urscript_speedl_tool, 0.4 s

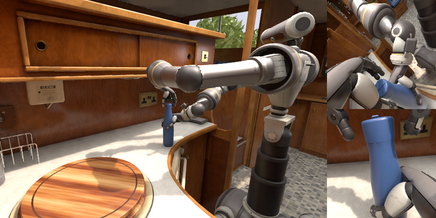R 22 346 958, -66 67 -33, -45 0 89, 34, tips 11 16 103, 17 59 104, 3 67 105, -10 70 102, -23 70 91. L 37 226 963, 0 100 1, -80 0 -60, 55, tips 13 -6 105, 20 -73 106, 5 -73 105, -8 -34 53, -18 -33 47. Camera 1345, 1 25 97, 100 -4 0

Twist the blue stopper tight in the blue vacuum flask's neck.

speedl(in_tool([0.000, 0.001, 0.000, 0.00, 0.00, 0.00]), a=5) # right
rq_move(194) # right
set_thumb([0.003, 0.000, 0.000]) # right
set_index([0.000, 0.000, 0.000]) # right
set_middle([0.000, 0.000, 0.000]) # right
set_ring([0.000, 0.000, 0.000]) # right
set_little([0.000, 0.000, 0.000]) # right
speedl(in_tool([-0.001, 0.001, 0.000, 0.00, 0.02, -1.42]), a=5) # left
rq_move(80) # left
set_thumb([0.000, 0.000, 0.000]) # left
set_index([0.000, 0.000, 0.000]) # left
set_middle([0.000, 0.000, 0.000]) # left
set_ring([0.000, 0.001, 0.003]) # left
set_little([-0.001, 0.000, 0.003]) # left
